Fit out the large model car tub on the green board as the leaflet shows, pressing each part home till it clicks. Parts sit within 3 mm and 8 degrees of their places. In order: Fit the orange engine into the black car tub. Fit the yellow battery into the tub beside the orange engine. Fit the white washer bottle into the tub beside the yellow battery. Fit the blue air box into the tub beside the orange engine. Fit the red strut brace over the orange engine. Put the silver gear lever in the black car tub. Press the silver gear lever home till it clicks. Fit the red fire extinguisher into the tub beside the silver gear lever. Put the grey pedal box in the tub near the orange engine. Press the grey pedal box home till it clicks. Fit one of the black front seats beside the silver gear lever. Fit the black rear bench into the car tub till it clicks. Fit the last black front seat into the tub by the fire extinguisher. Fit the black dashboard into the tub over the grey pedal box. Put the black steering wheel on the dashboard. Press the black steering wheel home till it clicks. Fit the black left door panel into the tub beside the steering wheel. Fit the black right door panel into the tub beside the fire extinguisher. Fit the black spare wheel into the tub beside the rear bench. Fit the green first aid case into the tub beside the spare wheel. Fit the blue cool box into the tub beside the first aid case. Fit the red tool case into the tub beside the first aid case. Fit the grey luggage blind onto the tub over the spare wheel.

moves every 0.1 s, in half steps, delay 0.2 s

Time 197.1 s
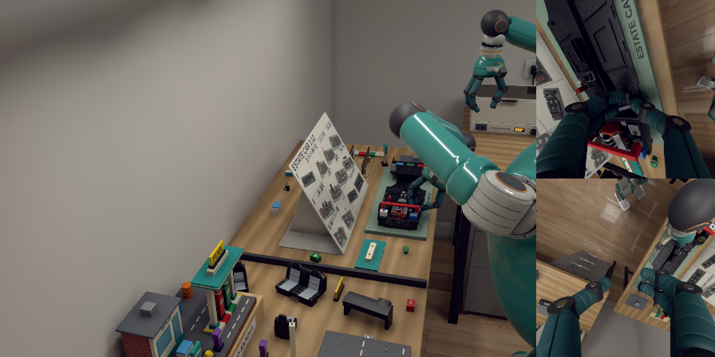C528 R653646627500600500402500481040t500471645i512528647m488528647e720620631 L604717607457589515566542438010t500514645i512490645m488484646e581628555

hold
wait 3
Lt500499500m500504499
Lt500501500m500501500
Lt500502500i500498500m500498500
Lt500502500i500497500m500498500
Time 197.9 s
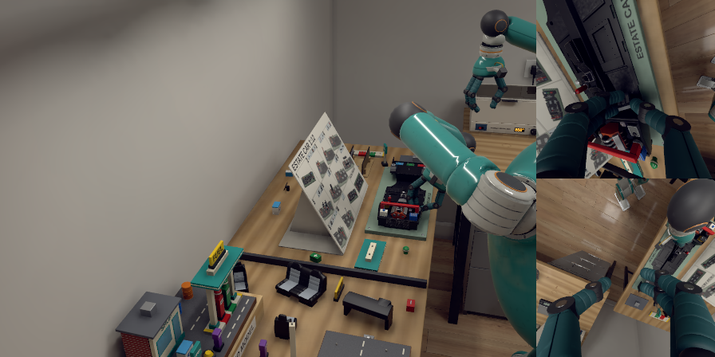C528 R653646627500600500402500481040t500471645i512528647m488528647e720620631 L604717607457589515566542438011t500515645i512490645m488483647e581629555

hold
hold
Lt500503500i500498500m500498500
L500498500m500499500
L500494498t500504500m500500499
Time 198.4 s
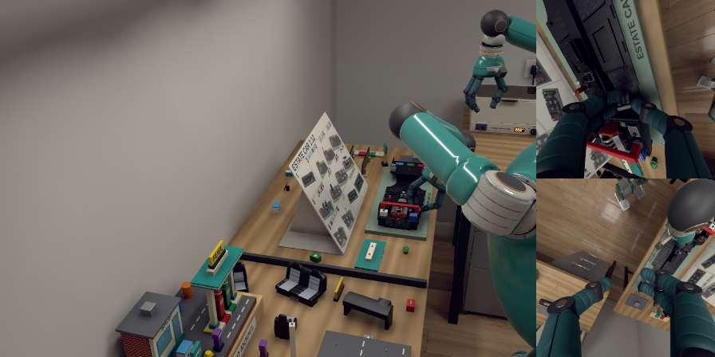C528 R653646627500600500402500481040t500471645i512528647m488528647e720620631 L604717607457589515566542438015t500516645i512487645m488481647e581629555

L500492498m500501500
L500494498
L500494498
hold
L500498500
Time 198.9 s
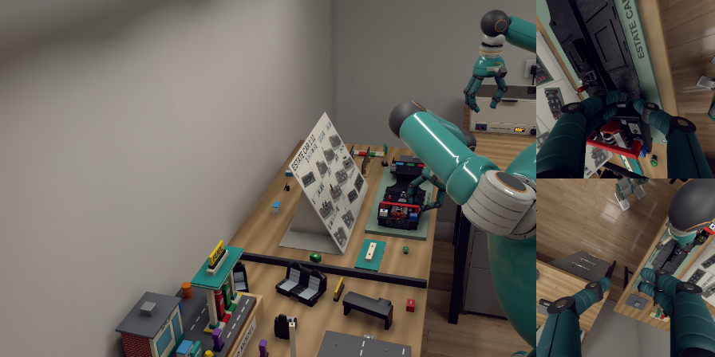C528 R653646627500600500402500481040t500471645i512528647m488528647e720620631 L604715607457589515566542438019t500520645i512486645m488481647e581628555

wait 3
Lt500499500
hold
hold
L507502497
L511506496
L509508497
L502508500i500497501
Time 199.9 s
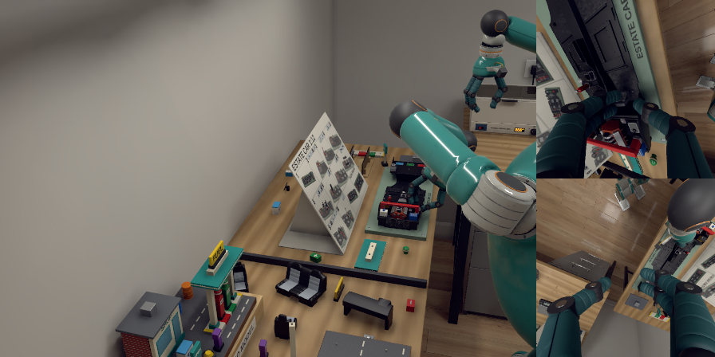C528 R653646627500600500402500481040t500471645i512528647m488528647e720620631 L606716606457589515566542438018t500519645i512486645m488481647e581628555

L500508500t500501500i500496501
L500508500
L500510500
L500510500
L500510500
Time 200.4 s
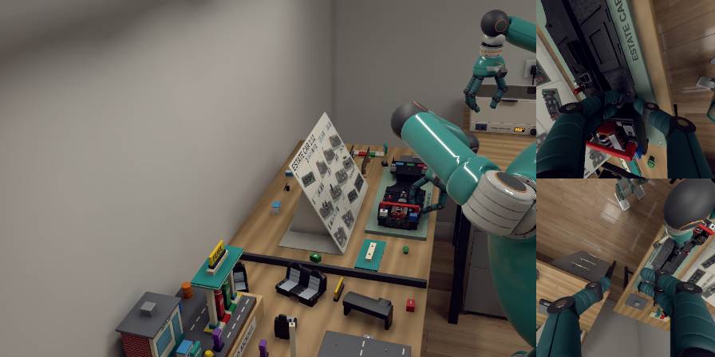C528 R653646627500600500402500481040t500471645i512528647m488528647e720620631 L606717606456589515566543438021t500520645i512483646m488480646e582629556

hold
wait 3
L498490500m500503500
L498468500t500504500i500495500m500499500
L498438502m500497500
L494418497500498498500
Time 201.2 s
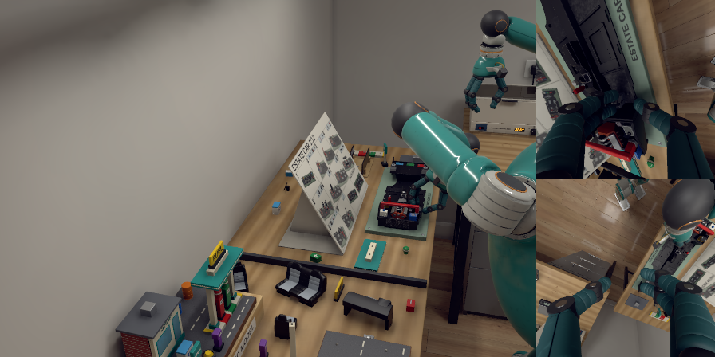C528 R653647627500600500402500481040t500471645i512528647m488528647e720620631 L606715606456589515566543438021t500520645i512483646m488481646e582627555

L475410481505488495500
L450416462510474492500
L421448441515462486500m500499500
L403480428517452483500e399472419
L394498422515446482500i500499501e400484411
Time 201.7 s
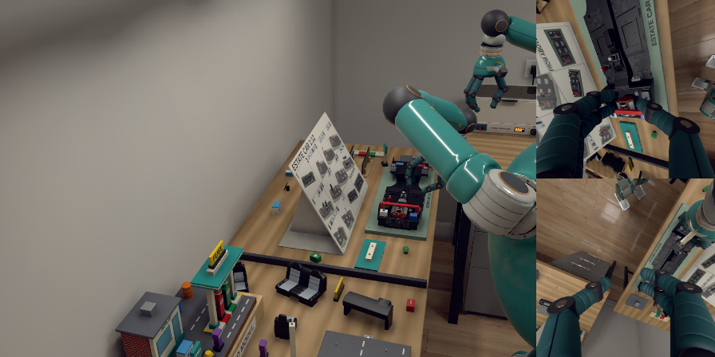C528 R653646627500600500402500481040t500471645i512528647m488528647e720620631 L598694601459590514575542450029t500524645i512478646m488478647e568613544

R500500500 L394500422515446482500e408494402
L396500422515446482500e414500393
L396500422515444484500e425502385
L394502422513444484500e438506383
L394502422511444484500e447510377
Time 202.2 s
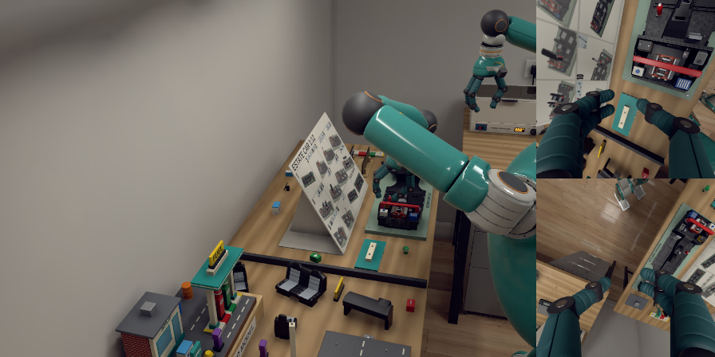C528 R653646627500600500402500481040t500471645i512528647m488528647e720620631 L570693580469594511595531499030t500524645i512477647m488477647e543611516

L396498424511444486500e459512377
L396502422509444485500e472514383
L391498427508444487500
L389500431506444487500
L387502437506442487500
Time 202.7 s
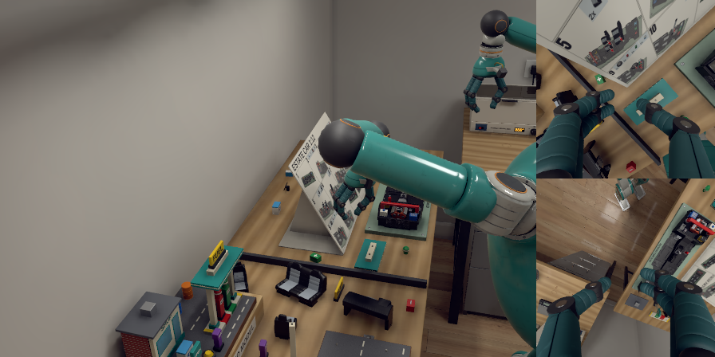C528 R653646627500600500402500481040t500471645i512528647m488528647e720620631 L541693559479597508585514551030t500524645i512477647m488477647e532614483

L382500442506442487500
L379500450504442487500
L378500457502442488500e499512486
L374500467502442490500e496508513
L373500473502442490500e492510535
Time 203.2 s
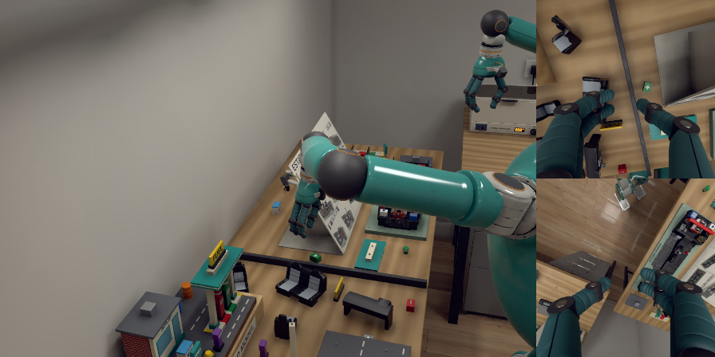C528 R653646627500600500402500481040t500471645i512528647m488528647e720621631 L509694542489599504546501589030t500524645i512477647m488477647e531620469

L382500479500446490500e489520547
L392502480499452492500e487526561
Re505494497 L411516486499462496500
L435532490498472498500
L462536495498482498500
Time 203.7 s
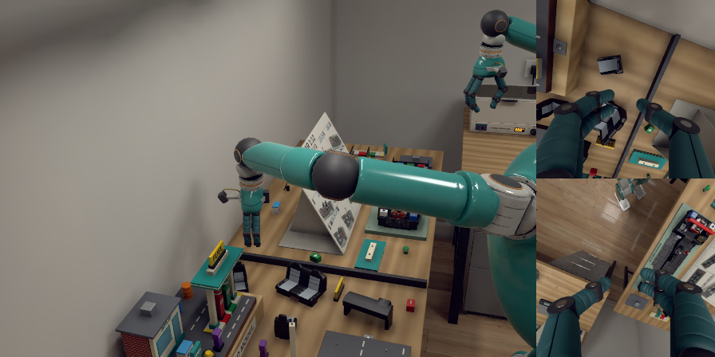C528 R653647627500600500402500481040t500471645i512528647m488528647e720620631 L478695536498600501498499600030t500524645i512477647m488477647e529626483

L484536497
L496520499
L500512500
hold
hold
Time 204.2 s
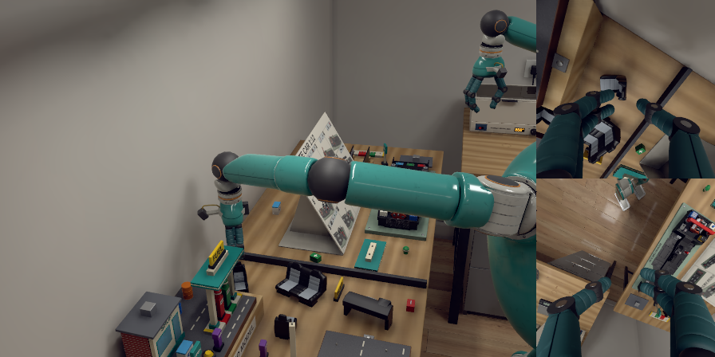C528 R653647627500600500402500481040t500471645i512528647m488528647e720620631 L471702535500600500487500599030t500524645i512477647m488477647e528631488

hold
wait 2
L500514498500500502500
L499532496
L499544496
L500546498
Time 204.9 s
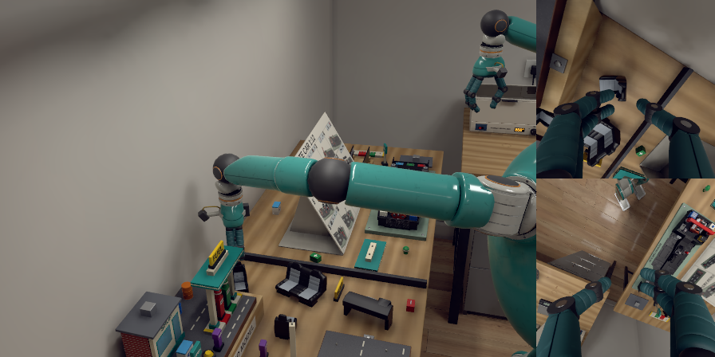C528 R653646627500600500402500481040t500471645i512528647m488528647e720620631 L471705534499600500487500599030t500524645i512477647m488477647e528632488

L500538498
L500524500
L500512500
L500508500
hold
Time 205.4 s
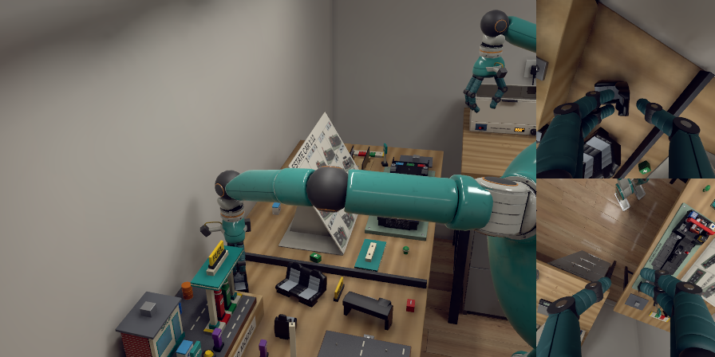C528 R653647627500600500402500481040t500471645i512528647m488528647e720620631 L471714534498600500487500599030t500524645i512477647m488477647e527636488

hold
Lt500497501i500505500m500504500
Lt500496501i500506500m500505500
Lm500505500
Lt500495500i500506500m500505500
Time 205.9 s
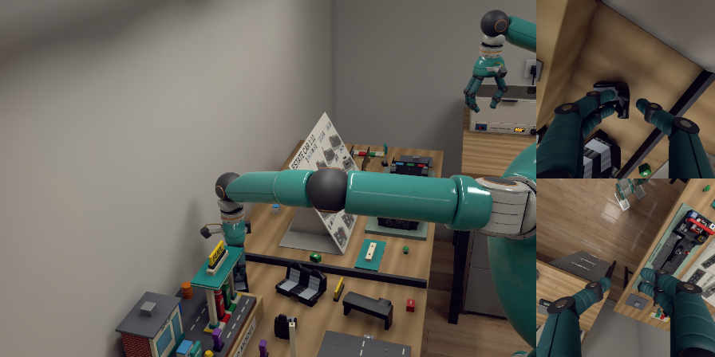C528 R653646627500600500402500481040t500471645i512528647m488528647e720620631 L471715534498600500487500599025t500522646i512480647m488480647e527637489

Lt500494500i500506500m500505500
Lt500494500i500506500m500505500
Lt500494500i500506500m500505500
Lt500499500i500506500m500505500
Lt500494498i500505498m500504499
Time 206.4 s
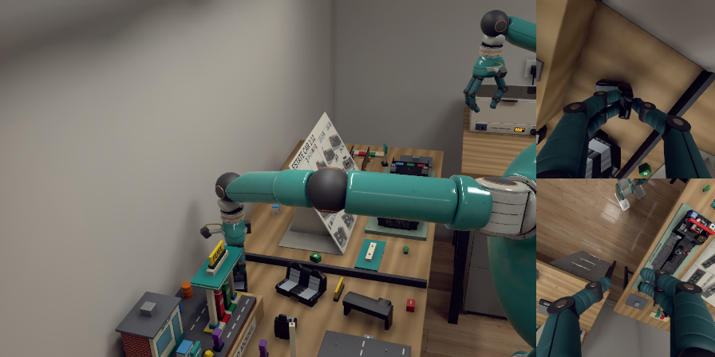C528 R653647627500600500402500481040t500471645i512528647m488528647e720620631 L471715534498600500487500599012t500515646i512487648m488486647e527637489

Lt500484492i500512494m500511495
Lt500474486i500518490m500517491
Lt500473485i500520490m500518491
Lm500518492
Li500521490
hold
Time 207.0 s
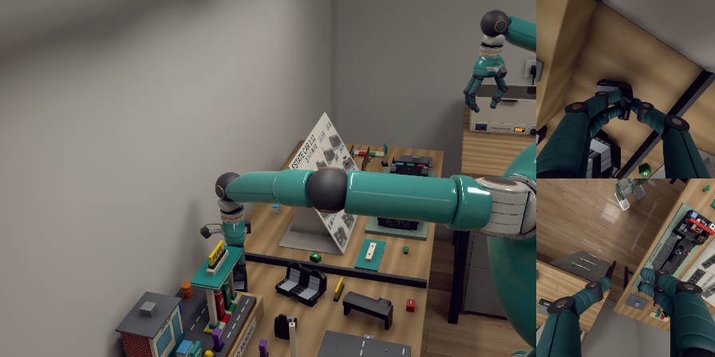C528 R653647627500600500402500481040t500471645i512528647m488528647e720620631 L471715534498600500487500599007t500513645i512488647m488489646e527637488

hold
L500486500
L502468500
L508446499
L518432499
L543428500
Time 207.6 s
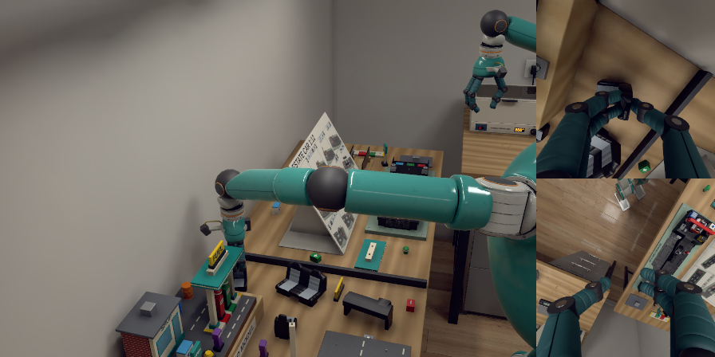C528 R653647627500600500402500481040t500471645i512528647m488528647e720620631 L471710534498600500487500599007t500512645i512488647m488489646e527633487

L564434497
L566452496
L553470497
L539484499
L526490501
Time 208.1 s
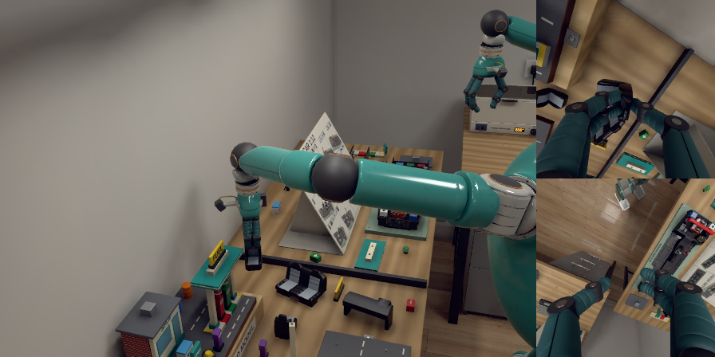C528 R653646627500600500402500481040t500471645i512528647m488528647e720620631 L484694533498600500487500599007t500512645i512488647m488489646e530622474

L512496500
hold
L500500500
hold
hold
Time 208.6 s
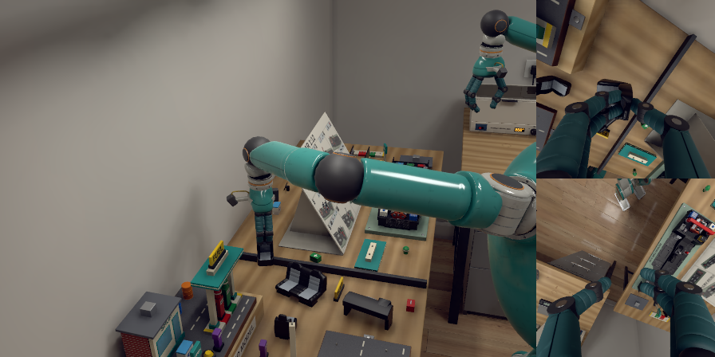C528 R653647627500600500402500481040t500471645i512528647m488528647e720620631 L489692533498600500487500599007t500512645i512488647m488489646e530621472

B501498502
B503494507
B506489512
Lt500476488 B508485516
B510481520
B512478524
